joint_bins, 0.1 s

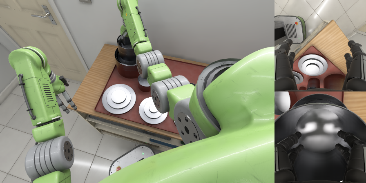R joints 11 49 16 50 116 152 66, 660 -311 189, 0 0 -100, 78 63 0, 86, tips 18 -52 147, 18 50 148, -18 48 147, -18 -53 147. L joints -10 -6 81 43 105 165 -65, 515 120 181, 0 0 -100, 100 0 0, 126, tips 18 74 147, 18 -74 147, -18 -74 147, -18 74 147. Torso joints 761. Base. Head -30 60. Camera 93 -34 740, 43 -25 -87, -50 -87 0

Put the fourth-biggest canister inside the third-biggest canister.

128 128 119 132 138 116 137 227 128 128 128 128 128 128 128 128 128 128 128 128 128 128 128 128 128 128 128 255 128 128 128 128 128 128 128 128 128 128 128 128 128 128 128 128 128 128
